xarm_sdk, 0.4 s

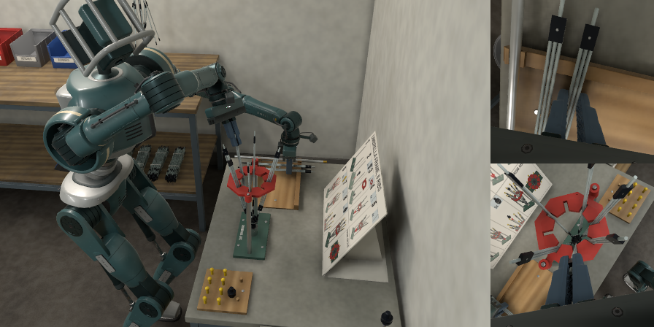R 410 40 330, 41 -29 -86, -58 -82 0, 4. L 510 351 29, 0 0 -100, 17 -99 0, 12. Base. Camera 828 -1162 1149, -25 78 -58, 95 30 -2
right.set_servo_cartesian([410.2, 39.6, 329.5, 179.9, -30.2, -35.3])
right.set_gripper_position(27)
left.set_servo_cartesian([510.4, 351.1, 29.1, 179.9, 0.2, 9.8])
left.set_gripper_position(95)
base.move(0.0, 0.0, 0.0)

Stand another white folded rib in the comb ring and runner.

right.set_servo_cartesian([410.7, 39.5, 329.6, 179.8, -30.0, -35.3])
right.set_gripper_position(136)
left.set_servo_cartesian([510.4, 351.0, 43.1, 179.9, 0.1, 9.9])
left.set_gripper_position(3)
base.move(-0.1, 0.1, 0.0)
